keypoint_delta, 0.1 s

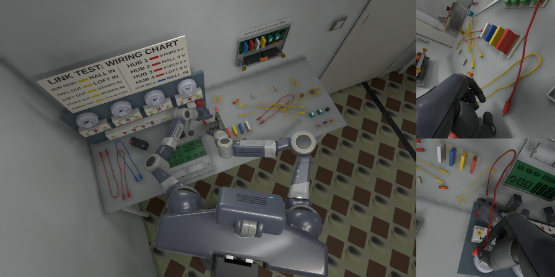R 10 1136 551, -10 0 100, -25 97 -3, 0, tips 15 37 124, 16 54 126, 6 45 64, -10 42 57, -21 41 52. L -70 1407 670, -7 94 33, -98 -1 -20, 9, tips 18 -30 107, 18 -65 108, 6 -43 74, -10 -40 66, -22 -39 59. Base. Camera 1474, -3 93 36, 100 3 0

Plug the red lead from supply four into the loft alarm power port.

R500500500t501507498i501491497m500500501r500500500l500500500 L499522499507499505499499502t500500500i500500500m500500500r500500500l500500499 B500500500
